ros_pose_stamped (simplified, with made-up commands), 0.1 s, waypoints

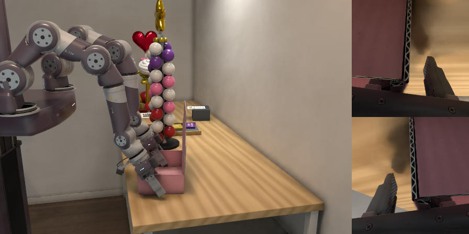R 499 -130 28, 54 -5 -84, -2 100 -7, 46. L 492 145 28, 53 8 -84, -3 100 7, 46. Base. Camera 584 -1220 572, -3 97 -25, 100 2 -1
right_pose: {position: {x: 0.4990, y: -0.1297, z: 0.0278}, orientation: {x: -0.022, y: 0.959, z: -0.031, w: 0.280}}
right_gripper: {position: 0.0459}
left_pose: {position: {x: 0.4920, y: 0.1446, z: 0.0277}, orientation: {x: -0.003, y: 0.960, z: 0.038, w: 0.277}}
left_gripper: {position: 0.0458}
base: {forward: 0.0000, left: 0.0000, turn_left: 0.000}

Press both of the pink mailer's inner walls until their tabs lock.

right_pose: {position: {x: 0.4970, y: -0.1319, z: 0.0160}, orientation: {x: -0.025, y: 0.957, z: -0.036, w: 0.286}}
right_gripper: {position: 0.0436}
left_pose: {position: {x: 0.4880, y: 0.1446, z: 0.0157}, orientation: {x: -0.003, y: 0.959, z: 0.044, w: 0.280}}
left_gripper: {position: 0.0439}
base: {forward: 0.0000, left: -0.0003, turn_left: 0.000}
